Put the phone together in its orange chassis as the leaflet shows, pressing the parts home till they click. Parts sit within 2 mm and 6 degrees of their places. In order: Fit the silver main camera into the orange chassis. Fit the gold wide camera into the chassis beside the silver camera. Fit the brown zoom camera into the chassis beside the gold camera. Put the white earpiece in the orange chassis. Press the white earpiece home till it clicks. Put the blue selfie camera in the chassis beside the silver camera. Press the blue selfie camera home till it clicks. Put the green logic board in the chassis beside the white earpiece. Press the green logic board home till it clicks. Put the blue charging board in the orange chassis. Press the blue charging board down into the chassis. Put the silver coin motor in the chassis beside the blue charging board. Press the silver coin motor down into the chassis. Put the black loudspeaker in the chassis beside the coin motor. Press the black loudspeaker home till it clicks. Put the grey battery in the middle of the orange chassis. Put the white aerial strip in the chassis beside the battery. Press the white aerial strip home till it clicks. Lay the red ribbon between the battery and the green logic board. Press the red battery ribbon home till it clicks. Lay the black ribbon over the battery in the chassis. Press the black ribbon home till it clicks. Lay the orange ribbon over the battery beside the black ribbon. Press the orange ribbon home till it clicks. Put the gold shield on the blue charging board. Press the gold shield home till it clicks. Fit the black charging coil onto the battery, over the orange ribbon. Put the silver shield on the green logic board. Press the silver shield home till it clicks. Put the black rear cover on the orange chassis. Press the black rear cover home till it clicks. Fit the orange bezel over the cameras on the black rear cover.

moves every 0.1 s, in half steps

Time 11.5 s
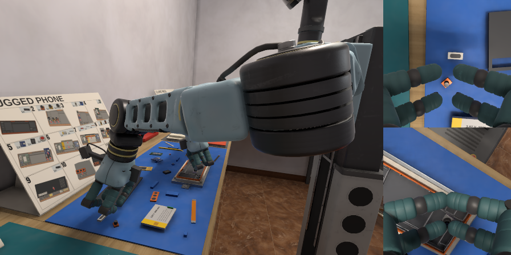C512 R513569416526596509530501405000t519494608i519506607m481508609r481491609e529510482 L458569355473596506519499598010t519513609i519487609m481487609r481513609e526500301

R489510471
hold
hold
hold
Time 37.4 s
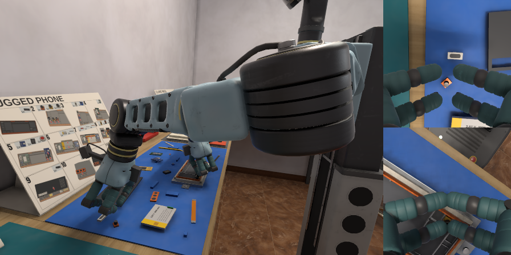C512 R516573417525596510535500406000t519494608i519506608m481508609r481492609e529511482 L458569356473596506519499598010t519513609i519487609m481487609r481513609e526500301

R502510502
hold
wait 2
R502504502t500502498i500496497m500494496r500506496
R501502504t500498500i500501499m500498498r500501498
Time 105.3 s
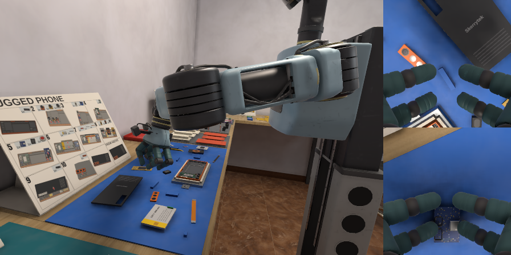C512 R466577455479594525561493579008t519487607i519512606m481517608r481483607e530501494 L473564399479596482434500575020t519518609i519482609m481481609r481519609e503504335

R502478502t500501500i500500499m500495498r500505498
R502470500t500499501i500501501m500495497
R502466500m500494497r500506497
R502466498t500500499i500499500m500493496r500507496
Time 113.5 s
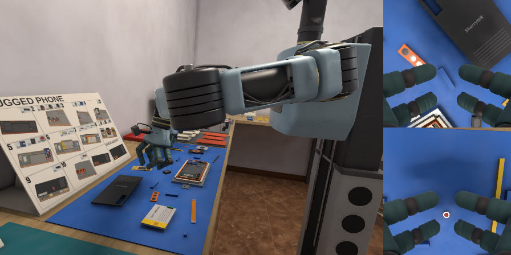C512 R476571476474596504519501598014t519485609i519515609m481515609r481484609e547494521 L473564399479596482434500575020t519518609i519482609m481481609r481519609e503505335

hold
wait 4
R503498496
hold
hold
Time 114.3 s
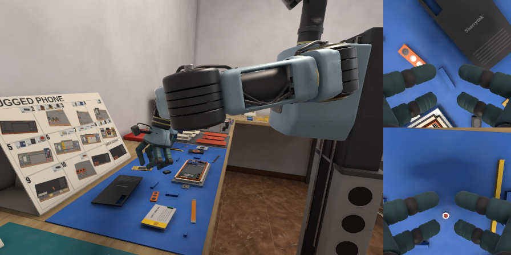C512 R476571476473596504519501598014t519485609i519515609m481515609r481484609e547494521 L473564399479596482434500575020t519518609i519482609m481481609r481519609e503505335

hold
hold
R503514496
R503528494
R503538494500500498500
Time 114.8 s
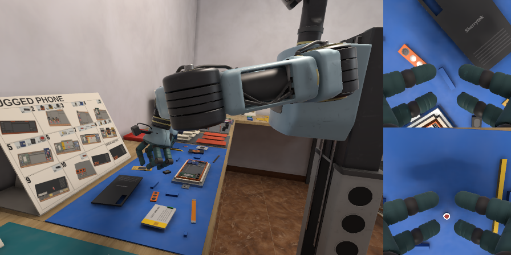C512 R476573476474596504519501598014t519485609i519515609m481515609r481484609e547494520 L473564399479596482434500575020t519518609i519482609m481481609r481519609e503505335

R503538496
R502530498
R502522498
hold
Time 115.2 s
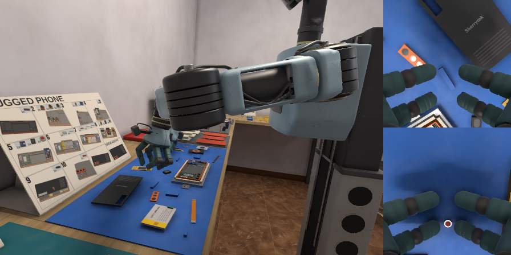C512 R477579475475597504519501598014t519485609i519515609m481515609r481484609e546497519 L473564399479596482434500575020t519518609i519482609m481481609r481519609e503505335

hold
hold
Rt500505500i500495500m500495500r500505500
hold
Rt500505500i500495500m500495500r500505500
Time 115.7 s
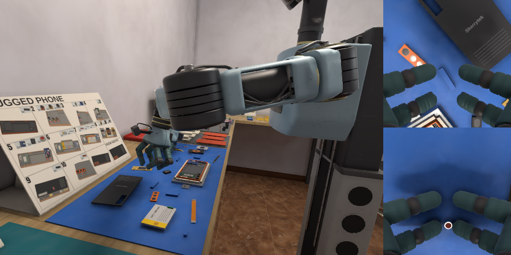C512 R476579475474597504519501598008t519488609i519512609m481512609r481487609e545497519 L473564399479596482434500575020t519518609i519482609m481481609r481519609e503505335

Rt500505500i500495500m500495500r500505500
Rt500505500i500495500m500495500r500505500
Rt500505500i500495500m500495500r500505500
R502498500t500500499i500499499m500499499r500501499
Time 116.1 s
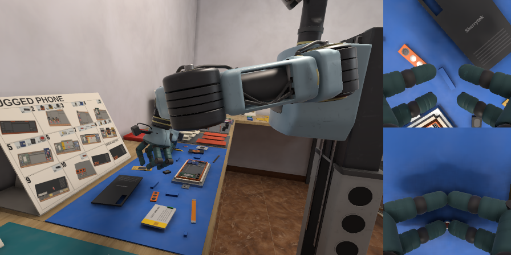C512 R477579475474597504519501598000t519493609i519507609m481508609r481492609e545497519 L473564399479596482434500575020t519518609i519482609m481481609r481519609e503505335

R502494500t500502499i500496498m500496498r500504498
R502488500t500503497i500495496m500495496r500505496
R502478500m500494496r500506496
R502470498i500495496m500493496r500507496
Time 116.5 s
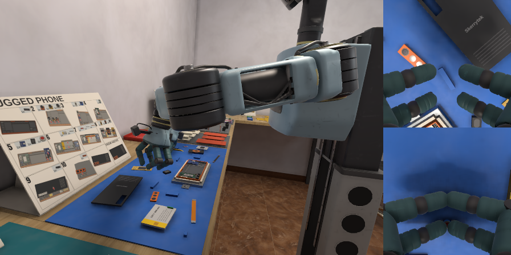C512 R477578475474597504519501598000t519494608i519506609m481508609r481492609e546497519 L473564399479596482434500575020t519518609i519482609m481481609r481519609e503505335

R502464500t500503498i500495496m500493495r500507495
R502464500
R500474500r500507495
hold
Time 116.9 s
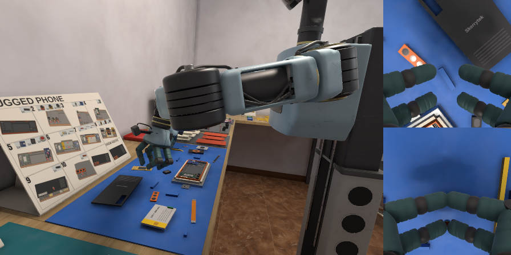C512 R477573475474597504519501598000t519494608i519506608m481508609r481492609e547494520 L473564399479596482434500575020t519518609i519482609m481481609r481519609e503505335

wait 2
R502498498
hold
R505496497
R515488487
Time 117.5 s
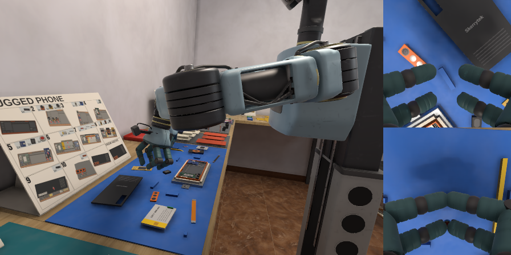C512 R477572475474597504519501598000t519494608i519506608m481508609r481492609e547494520 L473564399479596482434500575020t519518609i519482609m481481609r481519609e503505335

R528478471500502500500
R549474446
R569474428500504500500
R584480412500504500500
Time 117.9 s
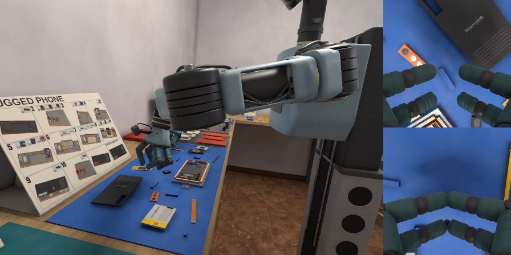C512 R483569469474596504520501598000t519494608i519506608m481508609r481492609e547493521 L473564399479596482434500575020t519518609i519482609m481481609r481519609e503505335

R592484404500504500500e483490484
R597492399500504500500m500493495
R597500399500504500500
R594510402500504498500
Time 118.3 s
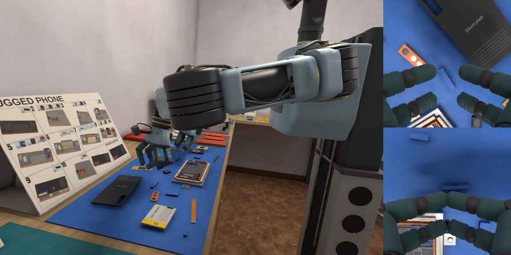C512 R497567454473596505522501598000t519494608i519506608m481508609r481492609e544492518 L473564399479596482434500575020t519518609i519482609m481481609r481519609e503504335

R586516411500504498500
R574520425
R558522440
R540518461
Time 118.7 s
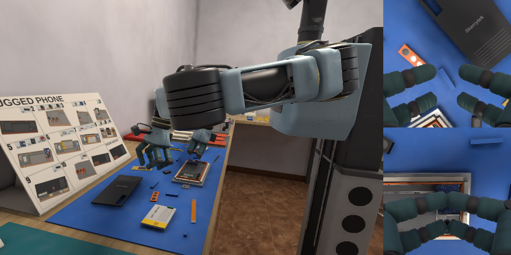C512 R508569442474596506524500597000t519494608i519506608m481508609r481492609e538495511 L473564399479596482434500575020t519518609i519482609m481481609r481519609e503504335

hold
hold
hold
hold
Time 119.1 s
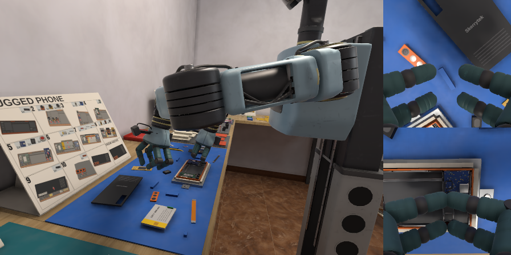C512 R512571439474596506524500597000t519494608i519506608m481508609r481492609e537497509 L473564399479596482434500575020t519518609i519482609m481481609r481519609e503504335

hold
R502506502
R502512502
R502518502
R502520502
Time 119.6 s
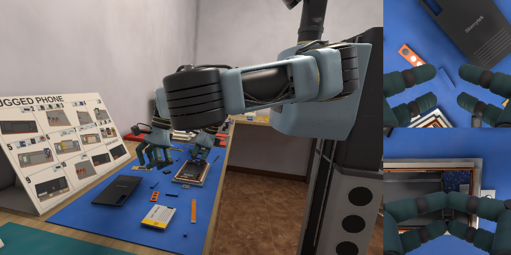C512 R512573439475597506524500597000t519494608i519506608m481508609r481492609e537497509 L473564399479596482434500575020t519518609i519482609m481481609r481519609e503504335

R504516501
hold
hold
R502500500
hold
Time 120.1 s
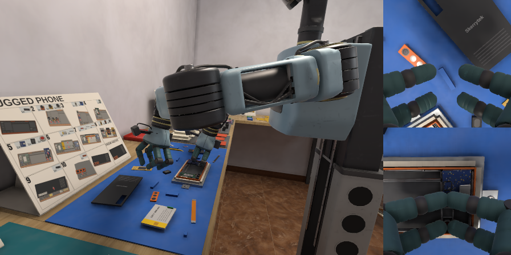C512 R512575439475597506524500597000t519494608i519506608m481508609r481492609e537499509 L473564399479596482434500575020t519518609i519482609m481481609r481519609e503504335

hold
hold
hold
R500498502
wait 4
R502500498500502500500
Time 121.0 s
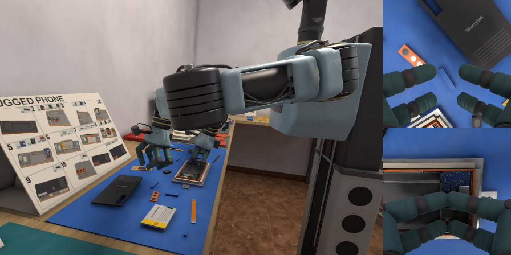C512 R512575440475597506524500597000t519494608i519506608m481508609r481492609e538498509 L473564399479596482434500575020t519518609i519482609m481481609r481519609e503504335

hold
Rt500500499i500498498m500496497r500504497
R504496501t500496500i500503499m500501498r500499498
Rt500491501i500509501m500507500r500494500
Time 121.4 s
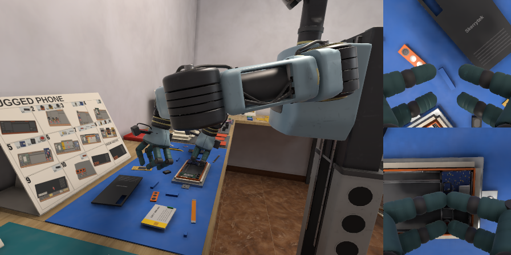C512 R512575439475597506524500597000t519492608i519507608m481508609r481492609e537499509 L473564399479596482434500575020t519518609i519482609m481481609r481519609e503504335

Rm500508500r500493500
R502496500
Rm500503500
hold
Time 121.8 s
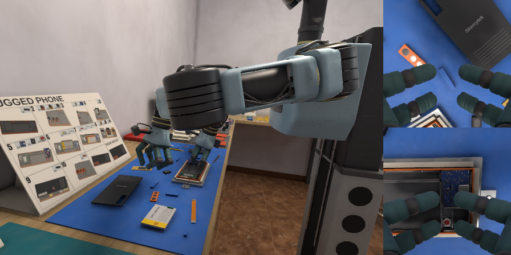C512 R512574439475597506524500597014t519485609i519515609m481515609r481485609e538498509 L473564399479596482434500575020t519518609i519482609m481481609r481519609e503504335

hold
R502498500t500505500i500495500m500495500r500505500
R500496500
Rt500505500i500495500m500495500r500505500
Rt500505500i500495500m500495500r500505500
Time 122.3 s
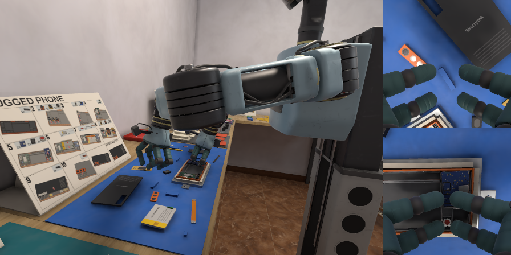C512 R512574439475597506524500597004t519490609i519510609m481511609r481490609e538498509 L473564399479596482434500575020t519518609i519482609m481481609r481519609e503504335

Rt500505500i500495500m500495500r500505500
R502504500t500505500i500495500m500495500r500505500
R502510498t500501499i500499499m500499499r500501499
R502516498t500502498i500496497m500497498r500503498
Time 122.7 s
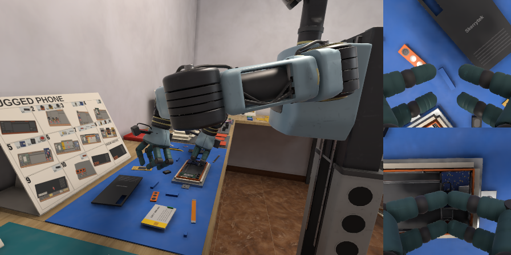C512 R512575439475597506524500597000t519494609i519507610m481507609r481493609e538498509 L473564399479596482434500575020t519518609i519482609m481481609r481519609e503504335

Rt500504497i500493495m500494496r500506496
Rt500505497i500492495m500493496r500507496
hold
hold
R502496500 L506492513
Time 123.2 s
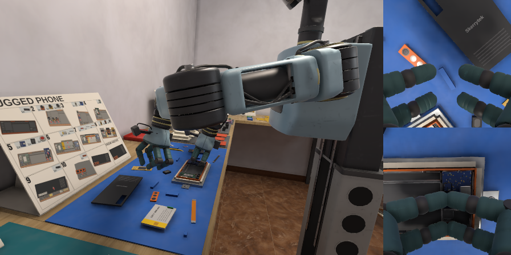C512 R512575439475597506524500597000t519495609i519506609m481506608r481495608e537499509 L473564399479596482434500575020t519518609i519482609m481481609r481519609e503504335

R501486504m500495497r500505497 L509484528
R492476521500506502500t500501498i500497497m500498498r500502498 L514482552
R481466545499512504500t500495500i500504499m500504500r500496500 L521488569
R467466577501520504500t500492500i500508500m500508501r500492501 L526500585500498500500
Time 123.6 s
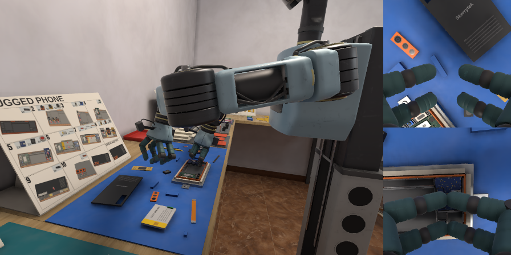C512 R510572443474596507528501596000t519492608i519507608m481508608r481493608e539497511 L475562407479596482434500575020t519518609i519482609m481481609r481519609e502504341

R453466607503528505500t500492501r500492501 L529512591
R440470629503532507500i500506501e559472562 L528526587
R433476644503536507500e562474559 L524534576
R432482652503538507500e561478553 L519540559
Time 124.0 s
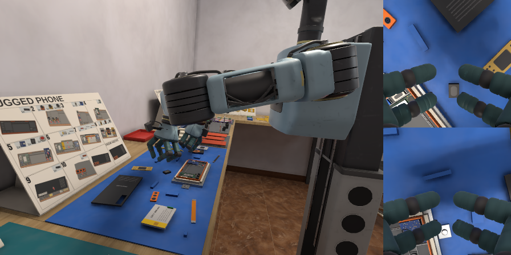C512 R500568463473596512544501590012t519486609i519514609m481514609r481486609e547493521 L479566420480596481433501574020t519518609i519482609m481481609r481519609e501506354

R434488654505538507500m500501500 L514540541
R434490652505538507500 L510530524
R434494652505538507500
R432498652507540505500
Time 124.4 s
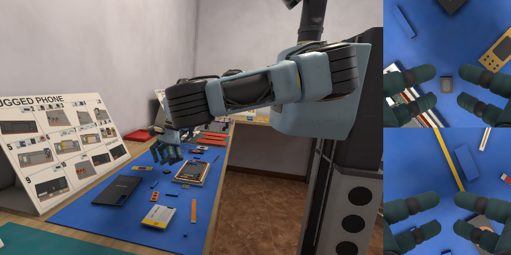C512 R488567487474595519561501579013t519485609i519514609m481514609r481486609e556491528 L480571425480596482433500574020t519518609i519482609m481481609r481519609e502509359

R432504650507540505500
R436508642507536505500 L502500498502500500500
R442514631505534505500
R450520613505528505500
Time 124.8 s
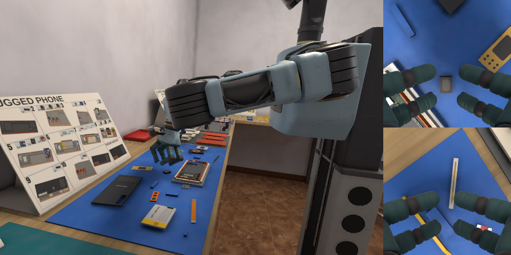C512 R479568507476594526574501567013t519485609i519514609m481514609r481486609e557492528 L480571425480596482433500575020t519518609i519482609m481481609r481519609e502509359

R460522590505524505500
R473516556 L500498498
R486508528504508503500
hold
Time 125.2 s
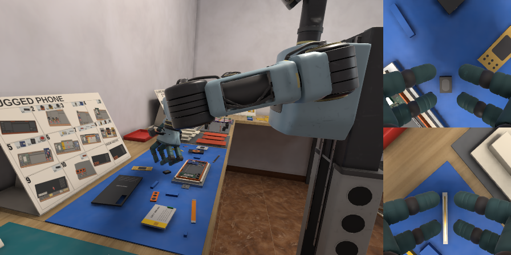C512 R473571519478593530581501559013t519485609i519514609m481514609r481486609e555494527 L480571425480596482433500574020t519518609i519482609m481481609r481519609e502509359

hold
hold
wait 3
R501498494
hold
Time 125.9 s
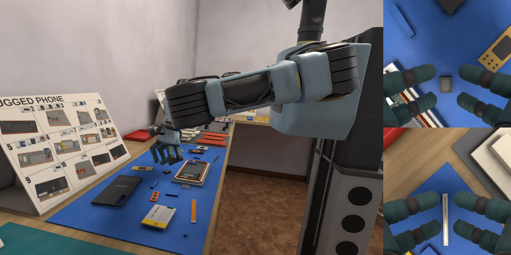C512 R473571519477593530581501559013t519485609i519514609m481514609r481486609e555494527 L480571425480596482433500574020t519518609i519482609m481481609r481519609e502509359

hold
hold
hold
L503514496500498500500
L501530494500496502500
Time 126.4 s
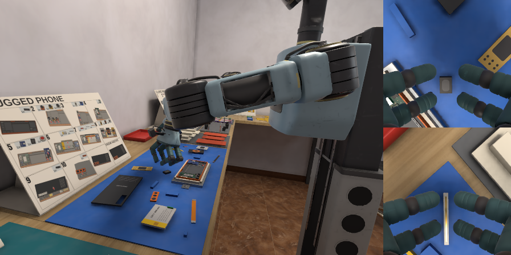C512 R473571519477593530581501559013t519485609i519514609m481514609r481486609e555494527 L480572425480596482433500574020t519518609i519482609m481481609r481519609e502509359

L501540494500494502500
L501540494
L501532496
L503524496t500495500i500505500m500505500r500495500
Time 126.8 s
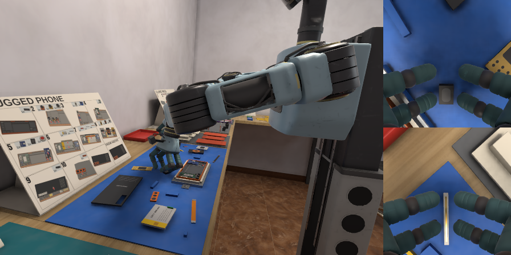C512 R473571519477593530581501559013t519485609i519514609m481514609r481486609e555494527 L480578424479596481431499573020t519518609i519482609m481481609r481519609e503512359

L501514496
Lt500495500i500505500m500505500r500495500
Lt500495500i500505500m500505500r500495500
Lt500497500i500502500m500501500r500497500
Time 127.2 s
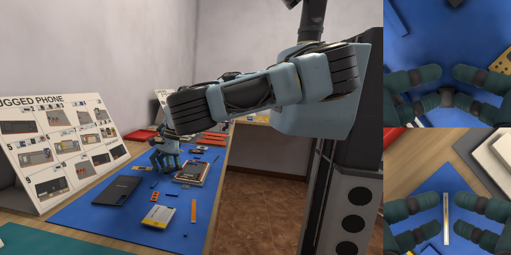C512 R473571519477593530581501559013t519485609i519514609m481514609r481486609e555494527 L480579424479596481431499573008t519512609i519488609m481486609r481514610e503513359

Lt500499499i500502498m500503498r500497498
Li500502498m500504497r500496497
Lt500500499i500502498m500504497
L501498496
L500492498r500497498
L500486498
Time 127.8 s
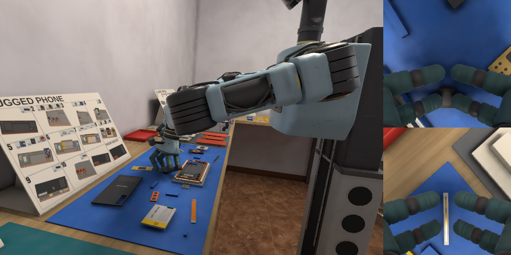C512 R473571519477593530581501559013t519485609i519514609m481514609r481486609e555494527 L480578424479596481431499573005t519511608i519490607m481488608r481512608e503513359

L500478498t500499500i500501500m500504499r500496499
L502470498t500498499i500502499r500496498
L502464498t500498499i500503499m500505498r500495498
L502464498t500498499r500495497
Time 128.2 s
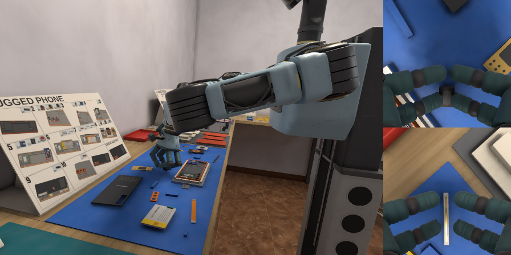C512 R473571519477593530581501559013t519485609i519514609m481514609r481486609e555494527 L480575424479596482431499573002t519510607i519492606m481488609r481512608e502511359

L500474498i500503499m500506496r500494496
Lt500498499i500502499m500507496r500493496
Li500502498m500507495r500493495
Li500502499m500508495r500492495
Lt500498499i500503498m500508494r500492494
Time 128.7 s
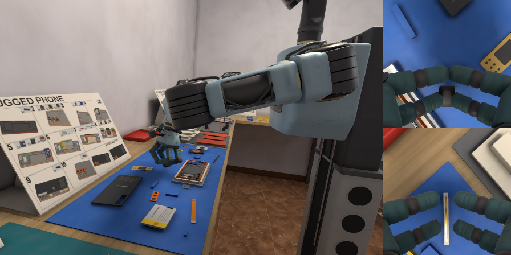C512 R473571519477593530581501559013t519485609i519514609m481514609r481486609e555494527 L480572424479596481431499573000t519508606i519494605m481488609r481512609e502510359

Lt500499499
L504496499500502500500i500501499m500508495r500492495
L515488507500514500500
L531476516500532500500m500507495r500493495
L559470534500554500500i500501500
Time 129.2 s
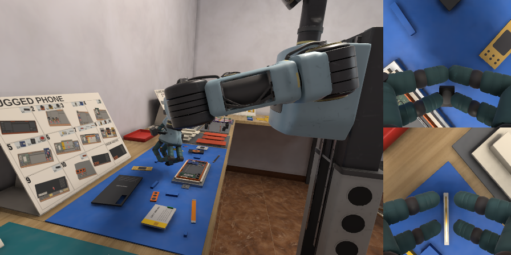C512 R473571519477593530581501559013t519485609i519514609m481514609r481486609e555494527 L482570426478596483438499579000t519508606i519494605m481488609r481512609e502509359

L582472548500572500500
L600480560500586498500
L609490566500592498500i500501499
L608500564500590498500
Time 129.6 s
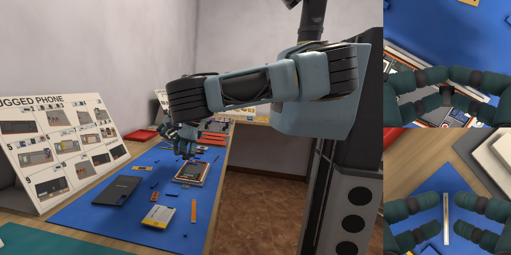C512 R473571519477593530581501559013t519485609i519514609m481514609r481486609e555494527 L497567436473596495479500598000t519508606i519494605m481488609r481512609e501507362

L603510559500586500500
L588520550500574500500
L570524538502560500500
L546520525502540498500
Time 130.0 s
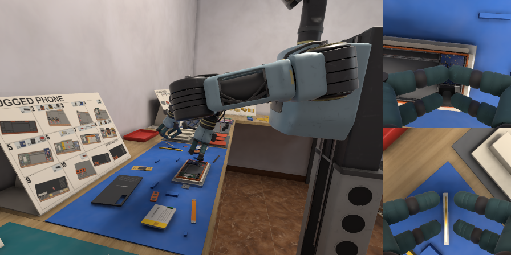C512 R473571519477593530581501559013t519485609i519514609m481514609r481486609e555494527 L510570444472596505518500598000t519508606i519494605m481488609r481512609e502508368

hold
hold
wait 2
L501500496500500500500
hold
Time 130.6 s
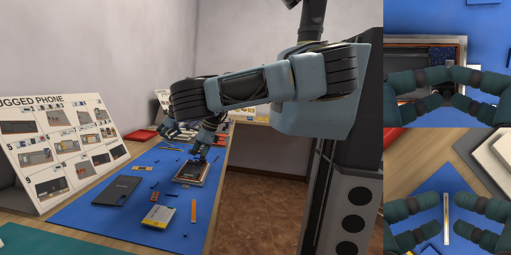C512 R473571519477593530581501559013t519485609i519514609m481514609r481486609e555494527 L512571445474596507524499597000t519508606i519494605m481488609r481512609e503508369

hold
hold
L501498496
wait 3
L502504500
L502510502
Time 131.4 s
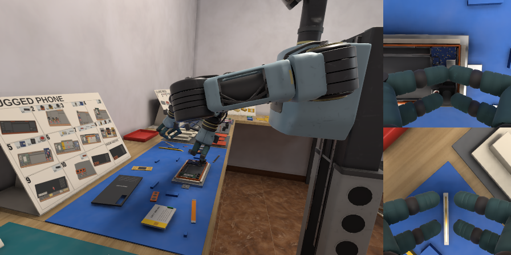C512 R473571519477593530581501559013t519485609i519514609m481514609r481486609e555494527 L512571445474596507524499597000t519508606i519494605m481488609r481512609e503508369

L502516502
L502518500
hold
hold
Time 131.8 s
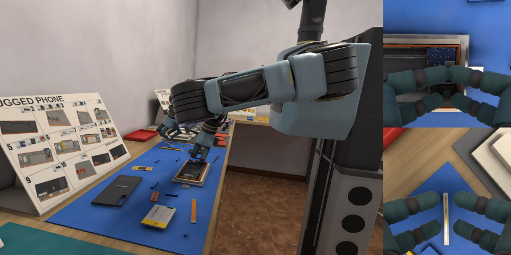C512 R473571519477593530581501559013t519485609i519514609m481514609r481486609e555494527 L512574445474596507524499597000t519508606i519494605m481488609r481512609e503509370

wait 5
L502498500
hold
hold
hold
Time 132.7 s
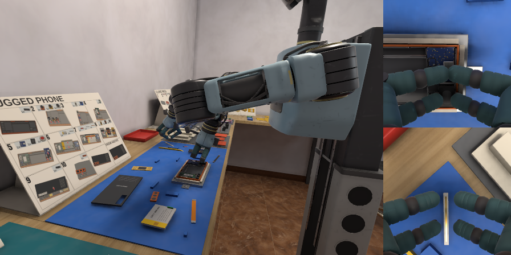C512 R473571519477593530581501559013t519485609i519514609m481514609r481486609e555494527 L512574446474596507524499597000t519508606i519494605m481488609r481512609e503509370

hold
L501500496500500502500
L501498496
Lt500502501i500498501m500504497r500496497
L500496498t500507502i500492503m500499499r500502499
L500496498t500510503i500488504m500495500r500506500
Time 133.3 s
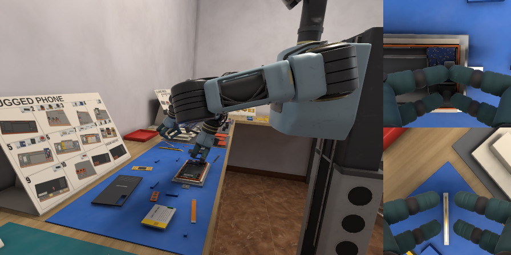C512 R473571519477593530581501559013t519485609i519514609m481514609r481486609e555494527 L512574446473596507524500597001t519510607i519492606m481488608r481512608e503509370

L500494498t500499502i500501503m500500501r500500501
Lt500496501i500503502m500499501r500501501
L501494496t500495501i500504501m500500501r500500501
L501494494t500495500i500505500m500499500
